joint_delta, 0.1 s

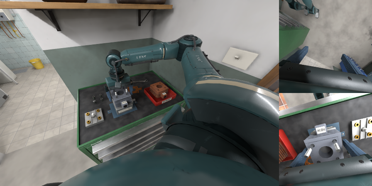R joints 104 58 -106 111 -84 84 -109, 427 -260 105, 0 0 -100, 33 94 0, 110. L joints 1 116 14 107 119 -96 21, 351 416 274, 0 0 -100, 0 100 0, 110. Torso joints 490. Base. Head -46 42. Camera 88 -60 465, 52 -53 -67, -72 -70 0

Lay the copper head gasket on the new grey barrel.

R505500504500505507499500 B500500500 E500500
